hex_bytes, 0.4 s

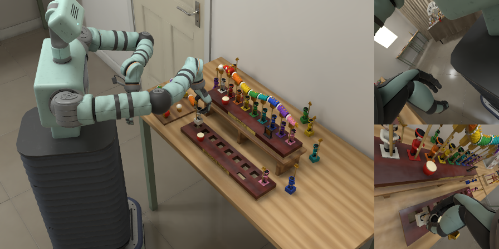R 30 1244 1483, -35 93 7, 82 34 -46, 15, tips 13 25 104, 20 52 105, 6 53 105. L -251 1227 1407, -1 100 2, -2 -2 100, 28, tips 13 -19 104, 20 -60 105, 5 -60 105. Base. Camera 1381, -1 67 74, 100 2 0

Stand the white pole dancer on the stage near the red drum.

8927DC8BC7D97DB7CAFEE800800800800800800800800800551D0F89B7A87FE66EB3C8067E4808800820807800827807800800800
